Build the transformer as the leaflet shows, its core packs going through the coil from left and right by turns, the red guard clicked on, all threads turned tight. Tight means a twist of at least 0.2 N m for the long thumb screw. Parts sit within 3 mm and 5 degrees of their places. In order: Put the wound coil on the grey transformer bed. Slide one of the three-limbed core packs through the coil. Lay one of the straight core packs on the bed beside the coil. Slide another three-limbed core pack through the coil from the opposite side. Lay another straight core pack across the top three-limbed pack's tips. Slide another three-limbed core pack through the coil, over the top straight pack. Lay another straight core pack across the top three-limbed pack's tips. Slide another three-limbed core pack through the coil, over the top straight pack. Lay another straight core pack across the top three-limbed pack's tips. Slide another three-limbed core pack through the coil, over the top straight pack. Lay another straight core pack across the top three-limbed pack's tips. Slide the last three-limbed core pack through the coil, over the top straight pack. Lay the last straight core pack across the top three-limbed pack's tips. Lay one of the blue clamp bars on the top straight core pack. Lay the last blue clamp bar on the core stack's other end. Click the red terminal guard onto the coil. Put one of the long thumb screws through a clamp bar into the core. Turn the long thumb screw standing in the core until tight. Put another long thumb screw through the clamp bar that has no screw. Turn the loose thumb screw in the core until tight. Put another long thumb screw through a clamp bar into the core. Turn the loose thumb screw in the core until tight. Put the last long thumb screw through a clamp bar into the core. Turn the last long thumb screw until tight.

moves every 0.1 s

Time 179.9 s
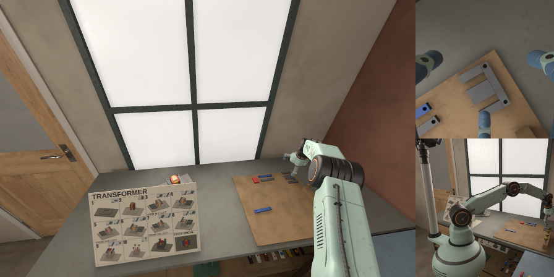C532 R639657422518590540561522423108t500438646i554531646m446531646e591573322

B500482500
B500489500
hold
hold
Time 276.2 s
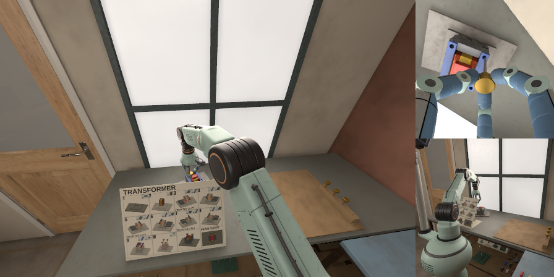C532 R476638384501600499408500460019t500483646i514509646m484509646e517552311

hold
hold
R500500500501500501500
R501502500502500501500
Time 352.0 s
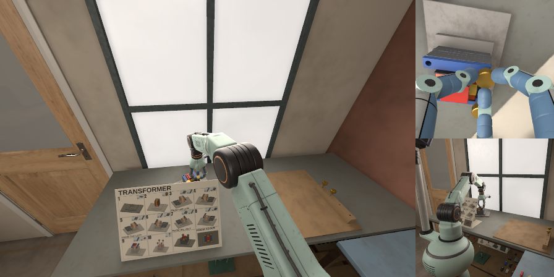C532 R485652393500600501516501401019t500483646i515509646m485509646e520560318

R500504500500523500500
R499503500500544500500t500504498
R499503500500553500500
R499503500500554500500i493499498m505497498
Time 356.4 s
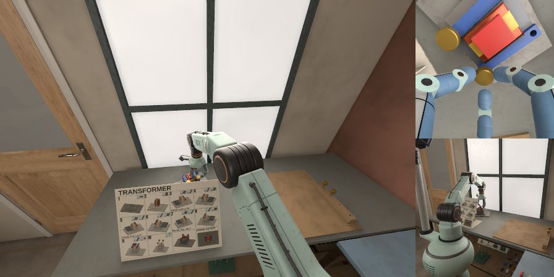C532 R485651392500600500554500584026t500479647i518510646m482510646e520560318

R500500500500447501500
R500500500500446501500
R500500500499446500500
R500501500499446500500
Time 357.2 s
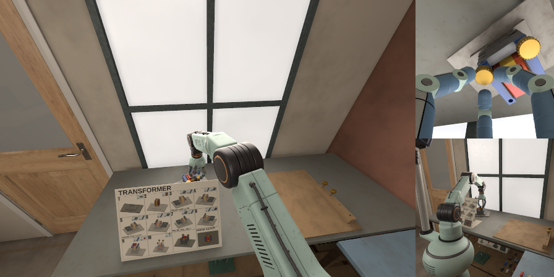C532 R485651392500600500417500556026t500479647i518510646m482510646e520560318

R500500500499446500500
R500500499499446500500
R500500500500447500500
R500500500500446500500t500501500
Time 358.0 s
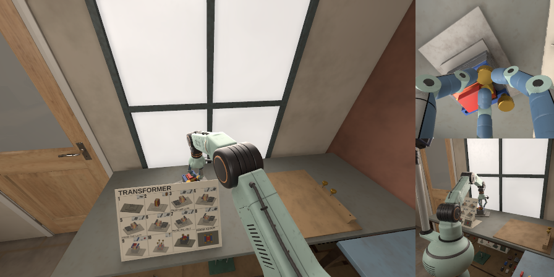C532 R485651392500600500450500413020t500482646i515509646m484509646e520560318

R500500500500446501500t500499501i501501501m499500501
R500501500500450501500
R500504500500469500500
R500507500500489500500t500500501i502501501m499501501
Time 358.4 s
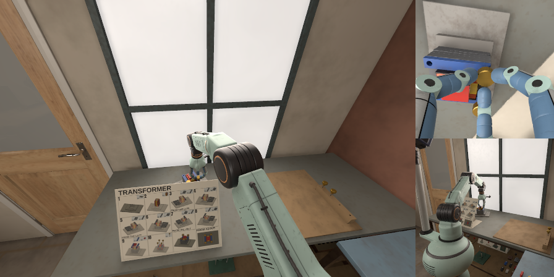C532 R485651392500600500515500401020t500482647i515509646m484509646e520560318

R500506500t500504498i495497498m505498498
R500504500500504500500t500506498i493495497m508496497
R500504500500523500500i493496497
R499504500500544500500t500504498
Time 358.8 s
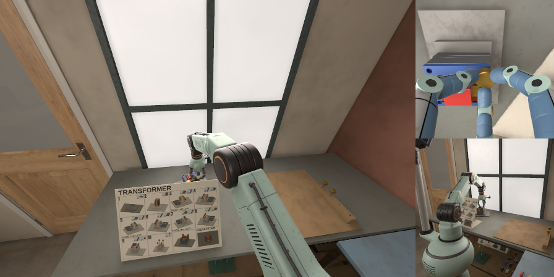C532 R485652393500600500502500400017t500483646i515508646m485508646e520560319

R500504500500553499500m506496497
R500504500500555499500
R499503500500555500500
R500503500500554500500
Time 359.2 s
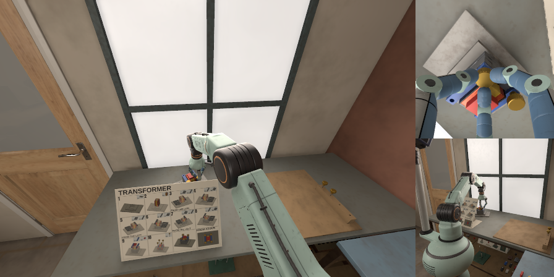C532 R485652392500600500430500429017t500483646i515507646m486508646e520560319

R500503500500555500500i492499498m505497498
R500503500500555500500
R499503500500555500500
R499503500500555499500
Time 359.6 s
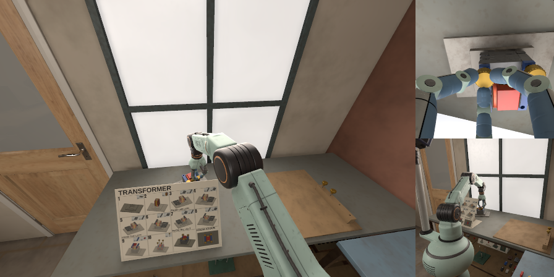C532 R485652392500600500401500514017t500483646i514507646m485507646e520560319

R499504500500555499500
R500504500500554500500
R500503500501554500500
R500503501500556500500
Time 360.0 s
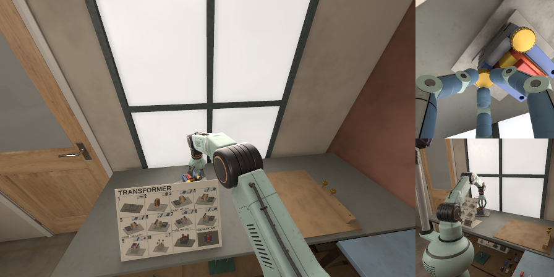C532 R485652392500600500442500582017t500483646i514507646m485507646e520560318

R499504500500555500500
R499504500500555500500i494500498m507498497
R500503500500555500500
R500503500500555499500
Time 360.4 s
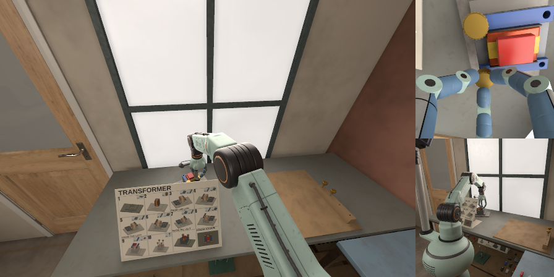C532 R485652392499600500511500599017t500483646i514508646m484507646e520560319

R499504500500555499500
R499503500500554500500
R500503500500555500500
R500504501500555500500
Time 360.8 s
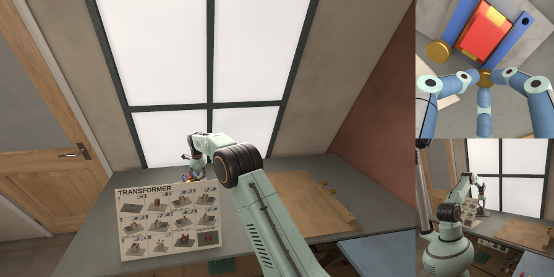C532 R485652392500600500580500559017t500484645i514508646m484508646e520560318

R500503500500554499500
R500503500500555499500
R500504500501555500500
R500503500501555500500t500502499i494498497m508497496
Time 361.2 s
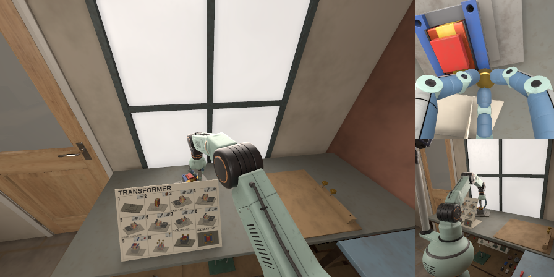C532 R485652392500600500598500482017t500484645i514508646m485508646e520560318

R500503500500555500500
R499503500500551500500
R499503500500533500500
hold
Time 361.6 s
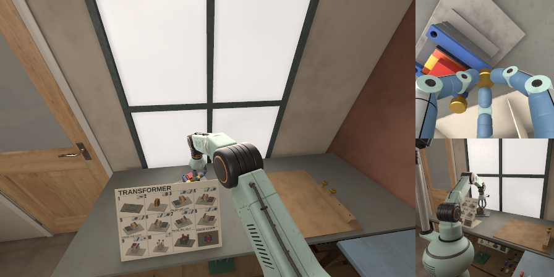C532 R485652392500600501565501424017t500484645i515508645m486509646e520560318

hold
hold
R500499500500501500500t500501500i496499499m503498499
R500495500500497500500t500499500i499500500m500500501
R500496500500478500500t500498500i502501500m497502500
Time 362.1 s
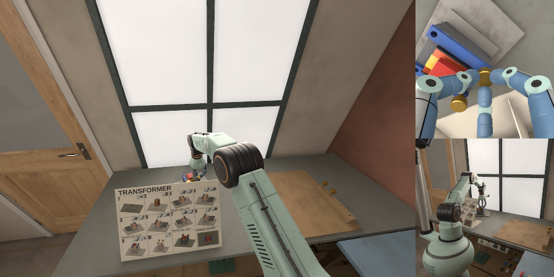C532 R485651392500600500566501425014t500485645i513508645m487508645e520559318

R500498500499457500500t500497500i504502500
R500499500499448500500t500496501i504502501m496502501
R500500500500447500500i503502501m497501501
R500500500500446500500t500497501
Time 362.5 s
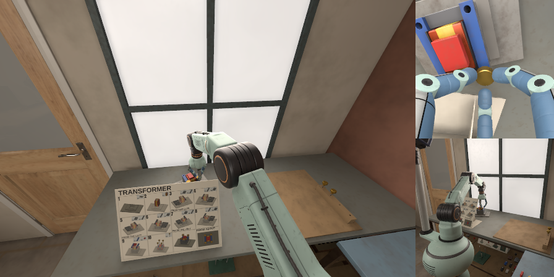C532 R485651392500600500599500488023t500480646i517510646m483510646e520559318

R500500500499447500500
R500500500499446500500
R500500500500446501500
R500500500500446501500
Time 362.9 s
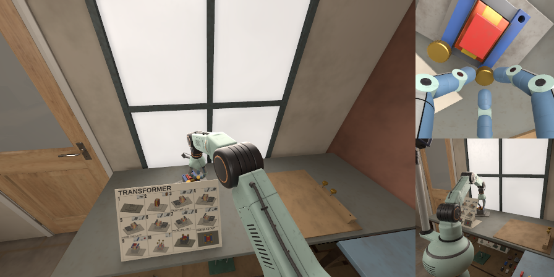C532 R485651392500600500583500556025t500479646i518510646m482510646e520559318

R500500500499447500500
R500500500499446500500
R500500500500446500500
R500500500500447500500
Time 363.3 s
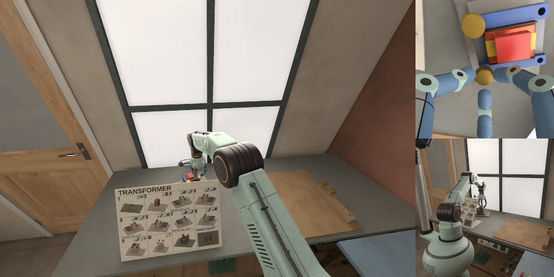C532 R485651392500600500505500600026t500479646i518510646m482510646e520559318

R500500500499447500500
R500501500499447500500
R500501500500446501500
R500500500500446501500
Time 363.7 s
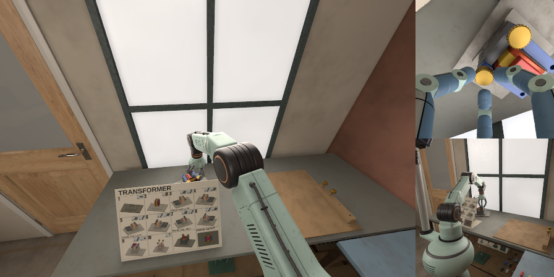C532 R485651392500600500430500572026t500479646i518510646m482510646e520559318

R500499500500447500500
R500500500500447499500
R500500500499447500500
R500500500499446500500
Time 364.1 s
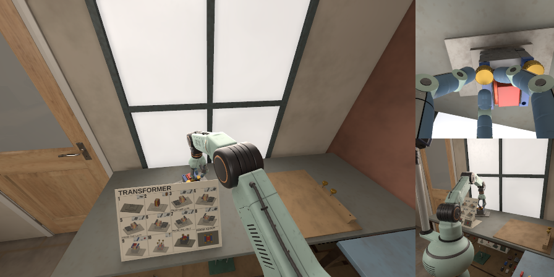C532 R485651392500600500400500498026t500479646i518510646m482510646e520560318

R500500500500446500500
R500500500500446500500t500503499i496498498m505497498
R500500500500447500500t500502500i499499500m502499500
R500501500500447500500t500504499i495497498m505497498
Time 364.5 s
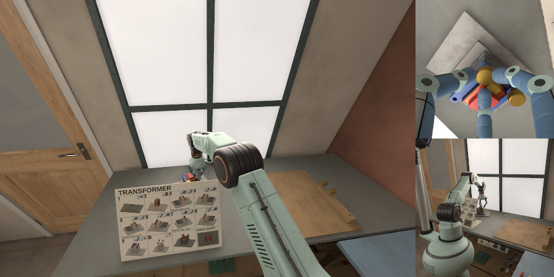C532 R485651392500600500427500432022t500480646i516510645m484509646e520559318

R500500500499446500500t500508497i490494496m510495495
R500500500499445500500t500501500i499499500m502499500
R500501500500450501500t500497502i504502503m496502503
R500504500500469501500i506504503
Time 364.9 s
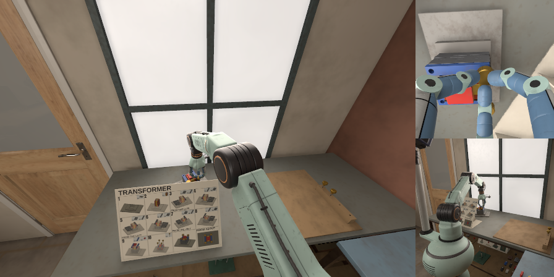C532 R485651392500600500507500400014t500483646i513507645m488507645e520559318

R500506500500489500500t500501501i501501502m499501502
R500506500t500503498i496498498m504498498
R500505499500504500500t500506497i493496497m508496496
R500504500500523500500t500504498
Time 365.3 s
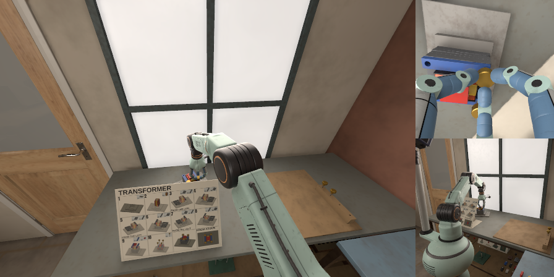C532 R485652392500600500515500401017t500483646i515508646m486508646e520560319

R500504500500544500500m506497498
R500504500500552500500
R500504500500554499500i493499498m505496498
R500504500500556499500
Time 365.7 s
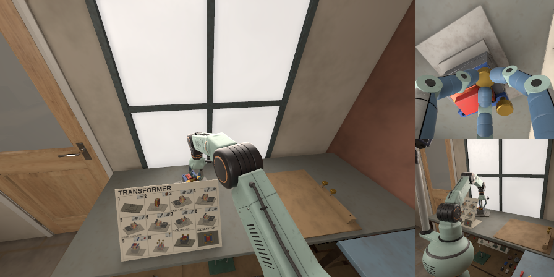C532 R485652392500600500446500416016t500483646i515507646m487508646e520560318

R500504500500555500500
R500504500500555500500
R500504500500555500500
R500504500500554500500
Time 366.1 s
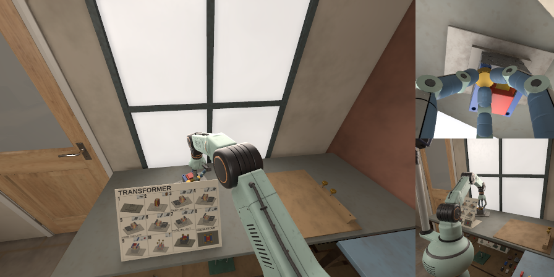C532 R485652392500600500401500483016t500483646i515507646m486508646e520560318

R500504500500555500500
R500504500500555500500
R500504500500555500500i493500498
R499504500500555500500
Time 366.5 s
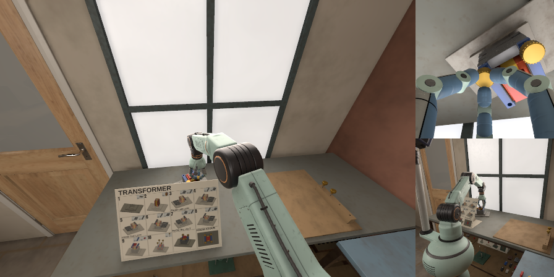C532 R485652392500600500420499560016t500483646i515507646m486507646e520560318

R499504500499555500500
R499504500499555500500
R500504500500555499500
R500504500500555499500
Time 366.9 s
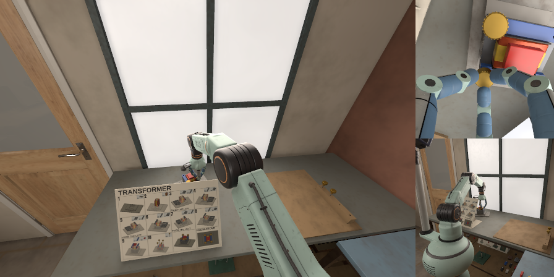C532 R485652392500600500480500598016t500483646i514507646m486507646e520560319

R499504500500554500500
R499504500500554500500
R500504500500555500500
R499504500500555500500m507497497
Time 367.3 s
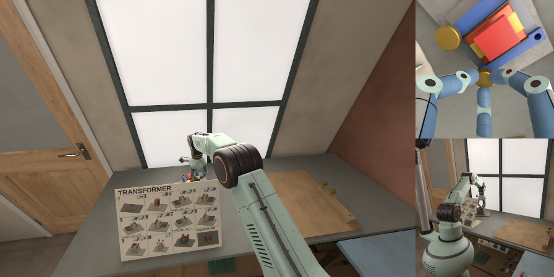C532 R485652392500600500566500575016t500483646i514508646m485507646e520560319

R499504500500556500500
R500504500500555499500
R500504500500554499500
R499504500501555500500
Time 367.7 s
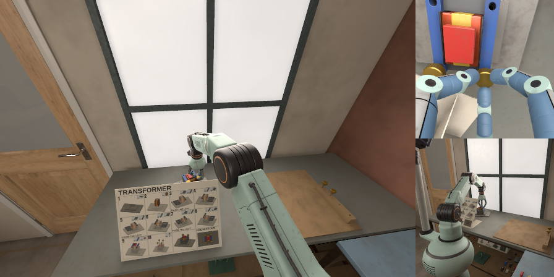C532 R485652392500600500599500513016t500484646i514508646m486508646e520560319

R500504500501555500500
R500504500500556500500
R499504501500551500500
R499503500500532499500
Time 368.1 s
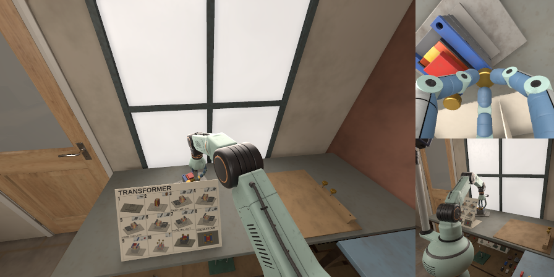C532 R485652392500600500571501430016t500484646i514508646m486508646e520560318

R500503500
hold
R500504500500501500500
hold
R500503500t500502500i495499498m505497498
R500500500t500501500i498500499m502499499
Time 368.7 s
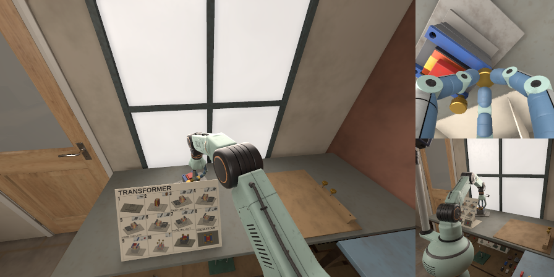C532 R485652392500600501564500423016t500484646i514508646m486508646e520560318

R500497501500497500500t500499500i501501500m499501500
R499497501500478500500t500497499i503502500m497502500
R500498500499457500500t500497500
R500499500499448500500t500497500i503501500m497502500
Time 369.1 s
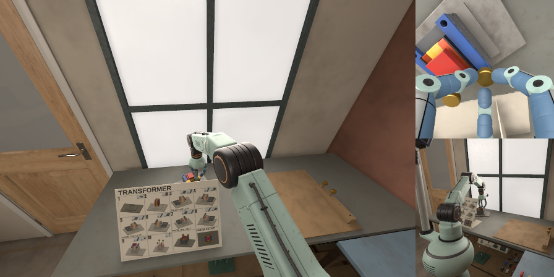C532 R485651392500600501581500441020t500482645i515509646m484509646e520560318

R500500500499447501500t500498501i502501501
R500500500500447501500t500498501i502501501
R500500500500447500500m499500501
R500500500500446500500
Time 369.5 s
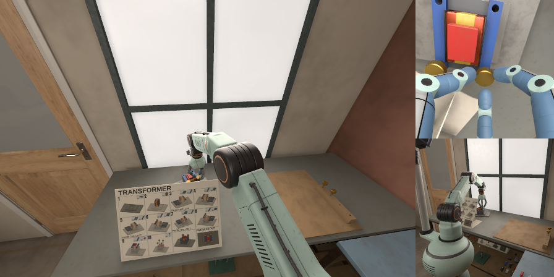C532 R485651392500600500596500528025t500479646i518511647m482511646e520560318

R500500500499446500500t500499500
R500500500499446500500
R500501500500447500500
R500500500500447501500
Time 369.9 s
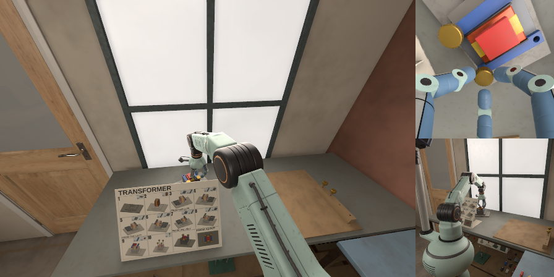C532 R485651392500600500545500589026t500478646i518511647m482510647e520560318

R500500499499446500500
R500500500499447500500
R500500500499446500500
R500500500500447500500
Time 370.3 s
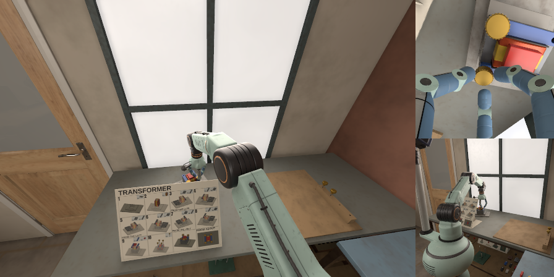C532 R485651392500600500465500594026t500478646i518511647m482510647e520560318

R500500500500447500500
R500500500499447500500
R500501500499446500500
R500501500500446501500
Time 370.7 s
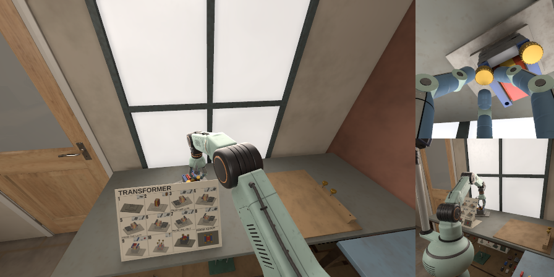C532 R485651392500600500408500538026t500478646i518511647m482510647e520560318

R500500500500446501500
R500499500500446500500
R500500500500447500500i500499500m501500500
R500500500500447500500t500504499i495497498m506497498
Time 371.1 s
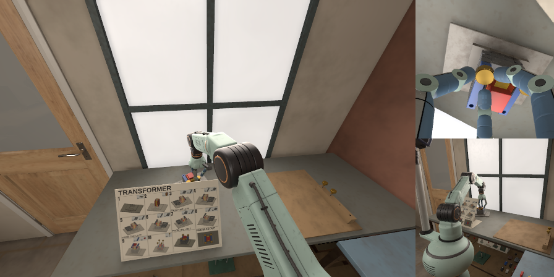C532 R485651392500600500409500458026t500478646i518511647m482510647e520560318

R500500500500447500500t500503500i498499500m502499500
R500500500500446500500t500504498i494497497m506496497
R500500500499446500500t500499500i501501500m499500500
R500500499499446500500t500499501i501501501m498501501
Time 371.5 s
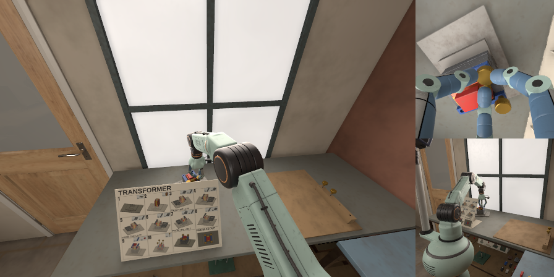C532 R485651392500600500469500405017t500482645i514508645m486508645e520560318

R500501500500450500500
R500504500501469500500
R500507500500489500500t500504500i497498500m503499500
R500506500t500504499i496497498m505497498
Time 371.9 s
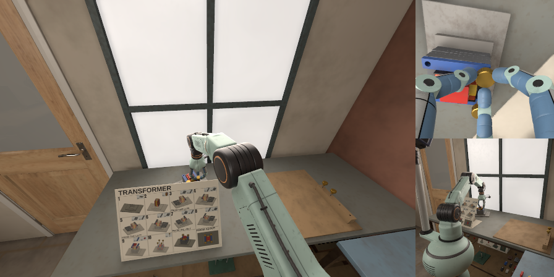C532 R485652392500600500516500401022t500481647i516510647m484509647e520560318

R500504500500504500500t500505497i493495496m508496496
R500504500500523500500
R500504500500544500500t500504498i493497497
R500503501500553500500i493498498
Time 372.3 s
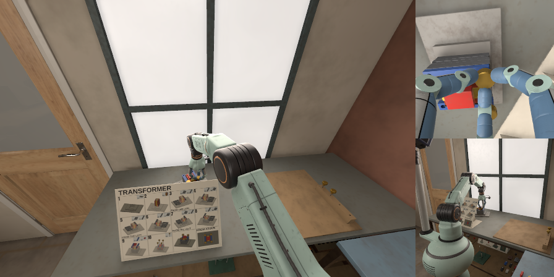C532 R485653392500600500493500400019t500482646i516508646m485509646e520560319

R500503501500554500500m506496498
R500503500501555499500
R500503500500555499500
R500503500500555500500
